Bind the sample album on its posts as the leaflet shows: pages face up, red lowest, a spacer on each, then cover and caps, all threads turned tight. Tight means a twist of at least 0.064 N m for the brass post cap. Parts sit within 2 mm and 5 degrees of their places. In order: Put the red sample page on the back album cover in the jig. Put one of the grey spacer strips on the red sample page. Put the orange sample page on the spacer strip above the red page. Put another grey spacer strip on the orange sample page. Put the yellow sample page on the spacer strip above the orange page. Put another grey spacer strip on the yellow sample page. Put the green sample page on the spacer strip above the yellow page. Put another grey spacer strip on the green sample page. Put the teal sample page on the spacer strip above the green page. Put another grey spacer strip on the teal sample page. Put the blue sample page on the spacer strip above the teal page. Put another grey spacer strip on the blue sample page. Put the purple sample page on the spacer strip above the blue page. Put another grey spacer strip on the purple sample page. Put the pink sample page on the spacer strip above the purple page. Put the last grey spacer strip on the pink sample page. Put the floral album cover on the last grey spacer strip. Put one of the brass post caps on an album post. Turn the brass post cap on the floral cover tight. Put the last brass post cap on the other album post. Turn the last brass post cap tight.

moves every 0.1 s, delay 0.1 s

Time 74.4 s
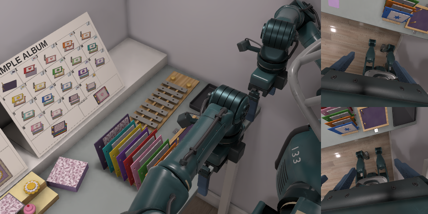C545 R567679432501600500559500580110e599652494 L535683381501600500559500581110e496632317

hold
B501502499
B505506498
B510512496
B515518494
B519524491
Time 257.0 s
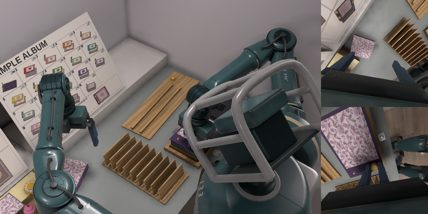C545 R531745452500600500565500424020e592674493 L442724437513599494598487488110e447681368

R500500500499554501500
R500500500500554500500
R500499500500554500500e499494498
R500499500500553500500
R500499500500553500500
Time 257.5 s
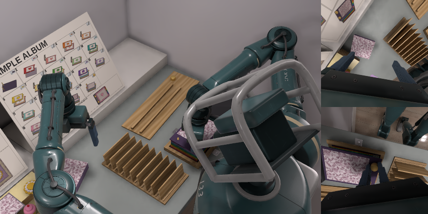C545 R531745452500600500462500407020e592672492 L442723437513599494598487488110e447681368

R500500500499554500500e500495498
R500500500499554500500
R500499500500553500500
R500499500500554500500e499494498
R500499500500554500500
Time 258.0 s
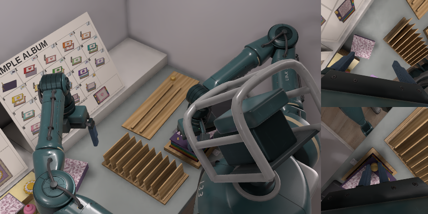C545 R531745452500600500402500480020e592669491 L442723437513599494598487487110e447681368

R500499500500554500500
R499500500499550501500e500494497
R499500500500531501500
R500499500500512500500
hold
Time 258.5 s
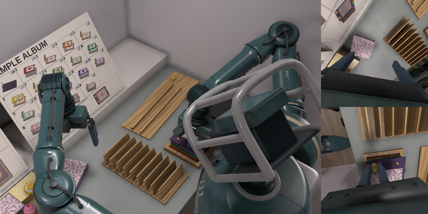C545 R531745452500600500416500554020e592667490 L442723437513599494598487487110e447681368

hold
hold
hold
R500499500500500500510
R500499500500500500508
R500500500
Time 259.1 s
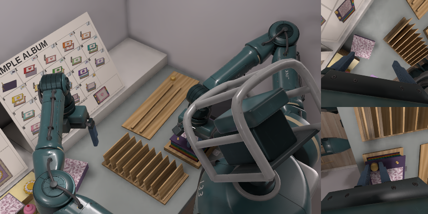C545 R531745452500600500417500555029e592667490 L442723437513599494598487488110e447681368

hold
R500501500500488500500
R500500500500467500500
R500500500500452500500
R500500500501447500500e500504501
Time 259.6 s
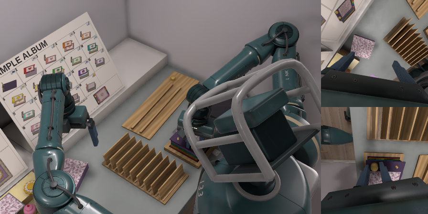C545 R531745452500600500404500527028e592668491 L442723437513599494598487488110e447681368

R500500500501446500500
R500499500501446500500
R500500500500446500500e500504502
R500500500500446500500
R500500500500446500500
